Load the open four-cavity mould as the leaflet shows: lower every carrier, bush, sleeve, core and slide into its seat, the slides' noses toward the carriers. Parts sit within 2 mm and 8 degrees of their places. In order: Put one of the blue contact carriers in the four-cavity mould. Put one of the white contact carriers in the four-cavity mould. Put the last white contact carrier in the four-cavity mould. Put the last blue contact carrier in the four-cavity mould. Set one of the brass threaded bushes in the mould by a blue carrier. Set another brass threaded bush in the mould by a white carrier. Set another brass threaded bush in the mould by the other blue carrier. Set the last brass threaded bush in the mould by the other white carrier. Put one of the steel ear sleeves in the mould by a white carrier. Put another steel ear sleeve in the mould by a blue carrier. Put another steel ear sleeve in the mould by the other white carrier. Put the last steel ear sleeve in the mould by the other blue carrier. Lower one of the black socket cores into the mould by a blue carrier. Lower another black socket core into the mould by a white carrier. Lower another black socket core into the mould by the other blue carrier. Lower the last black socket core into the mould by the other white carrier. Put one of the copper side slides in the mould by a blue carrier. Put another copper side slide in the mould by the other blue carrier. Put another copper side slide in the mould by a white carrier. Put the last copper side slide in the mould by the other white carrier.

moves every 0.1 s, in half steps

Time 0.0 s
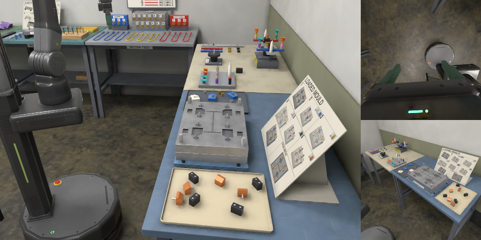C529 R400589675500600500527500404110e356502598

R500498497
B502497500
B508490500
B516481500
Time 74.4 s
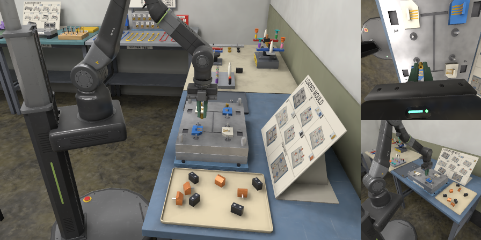C529 R517642504500600500599500487011e460515531

R470498398
R473502406
R477504419
R485506447
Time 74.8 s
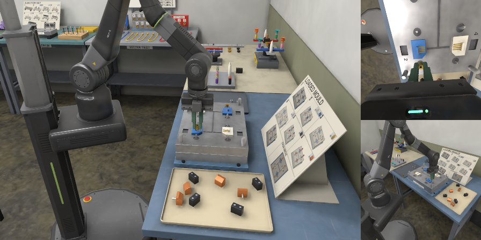C529 R512643485500600500599500487011e460515520

R490508476
R496508493
R497504500
R499502501
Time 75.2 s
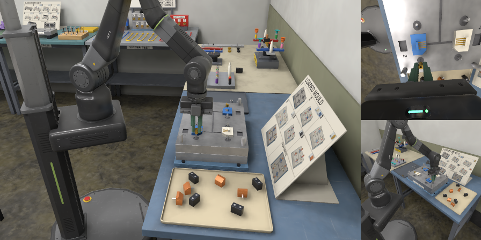C529 R511644483500600500599500487011e461516518

hold
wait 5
R496498504
hold
hold
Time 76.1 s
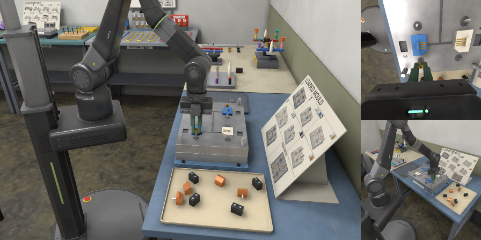C529 R511645483500600500599500487011e461516518

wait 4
R499500501
R499502501
R499504501
R497506503
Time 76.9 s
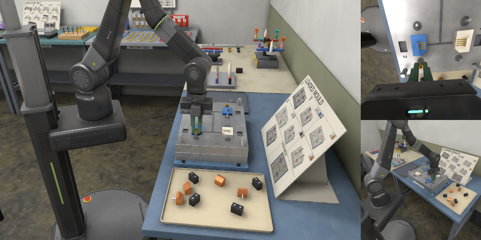C529 R511645483500600500599500487011e461517518

R497510503
R499514501
R499516501
R499516501
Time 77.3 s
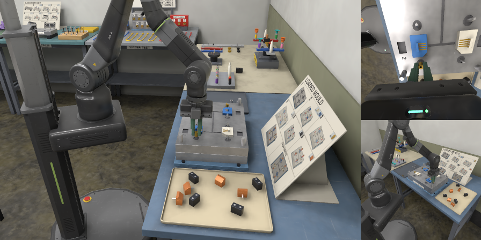C529 R511648483500600500599500487011e463518518

R499514501
R499512501
hold
hold
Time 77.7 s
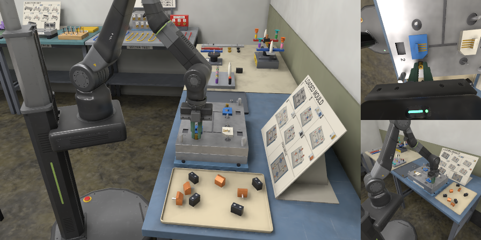C529 R511651483500600500599500487011e465519517

R497502503500502500515
hold
hold
R499500501
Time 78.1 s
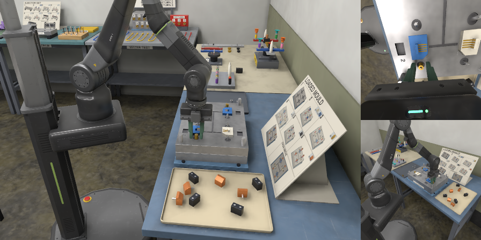C529 R511651483500600500599500486026e465520517

hold
hold
R499484501
R497470506500502500495
R496456521500508500500
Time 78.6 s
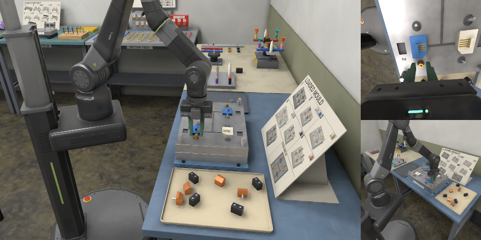C529 R511648484500600500599500486026e463518518

R495450538500516500500
R495458561500524500500
R493472576500532500500
R493486585500536500500
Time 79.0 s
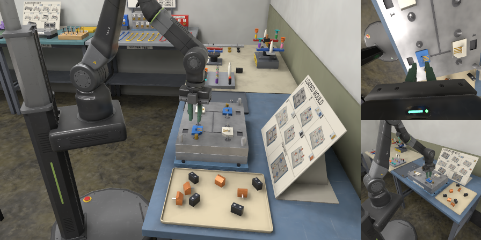C529 R511640496500600499595500469021e456513526

R493494588501538499500
R495500589503538500500
R493500588501538501500
R493498588500538500500
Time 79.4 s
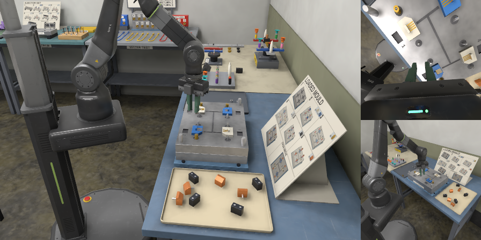C529 R510639517500600500580500440021e453510535

R493498588500538500500
R493498588500540500500
R493500588501540499500
R493500588501538499500
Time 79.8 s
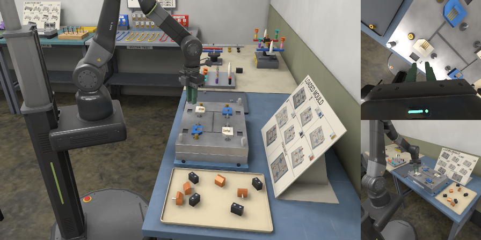C529 R509639536500600499559499419021e451509543

R495498586501538501500
R495498586501538501500
R493500588501538499500
R492500586501538499500
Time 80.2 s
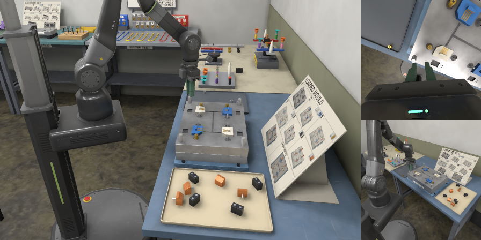C529 R508639555500600499534499406021e449509552

R493502585501538501500
R495518586501538501500
R495538586501538499500
R495558583501536499500
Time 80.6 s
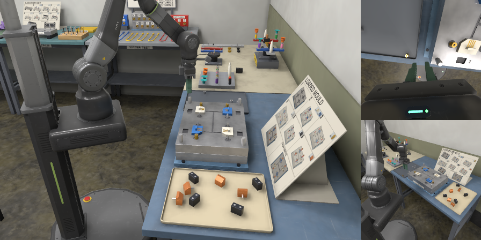C529 R507645574500600500506499400021e451512561

R493570576501534499500
R495576561500528500500
R497572542501520501500
R498558521503510500500
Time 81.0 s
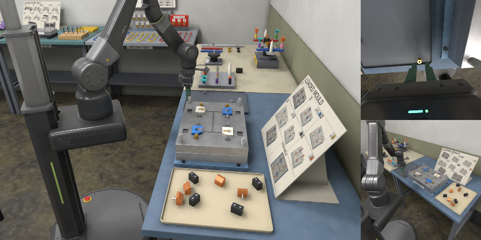C529 R506661586499600499487499401021e460522574

R499538507
R497520500
R499508499
R499502499
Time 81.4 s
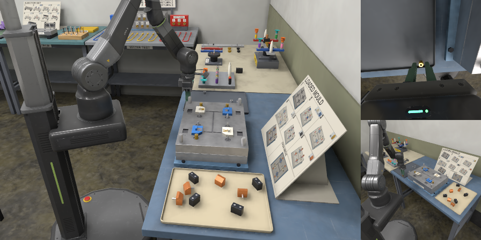C529 R506665587500600500487500401021e463525577

hold
R499500499
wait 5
R499500496
hold
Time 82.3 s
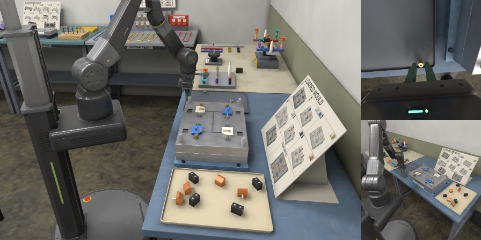C529 R506666586500600500487500401021e464525577

hold
hold
R499502499
R499506499
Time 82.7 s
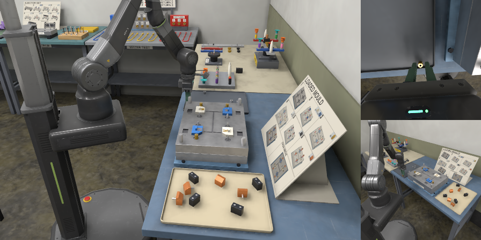C529 R506666586500600500487500401021e464526577

R499510499
R499514499
R499514499
R500512500
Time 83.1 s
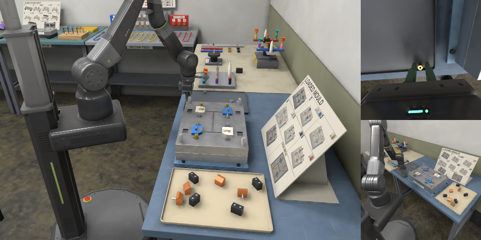C529 R506669586500600500487500401021e466527578

R500510500
R499506499
hold
hold
R499498499500502500479
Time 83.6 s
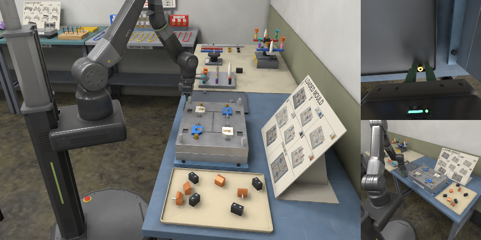C529 R506671586500600500487500401021e467529579

hold
hold
hold
hold
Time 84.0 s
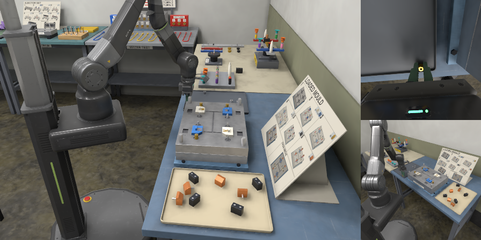C529 R506671586500600500486500401011e467529579

hold
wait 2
R497484500
R499466499
R500442492
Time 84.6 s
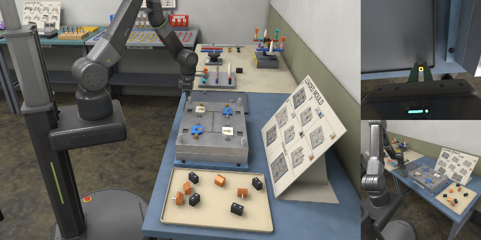C529 R506666586500600500486500401011e465526578

R504426482500504500500
R512418461500514500500
R519418439500520500500
R522424425500524500500
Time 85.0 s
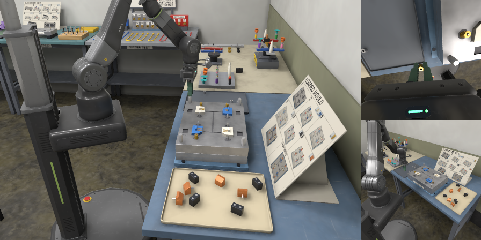C529 R510648576500600501476501403011e456516567

R525434417500526500500
R526448410497528500500
R529462404497532500500
R531480400500534500500
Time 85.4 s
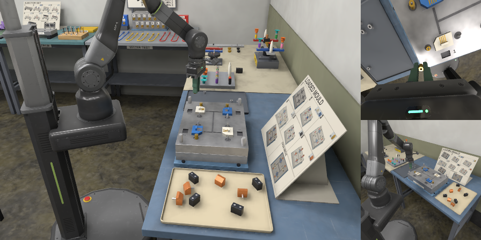C529 R516638556500600500454500411011e453512554

R532494396500534500500
R531500394497534500500
R532500396497534500500
R532500396499534499500
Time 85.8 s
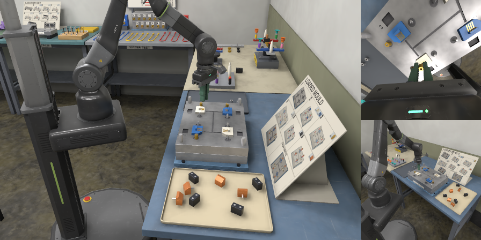C529 R523638534500600500433500426011e458513544

R532498396499532499500
R531498397500532500500
R531500397500534500500
R531504397499534499500
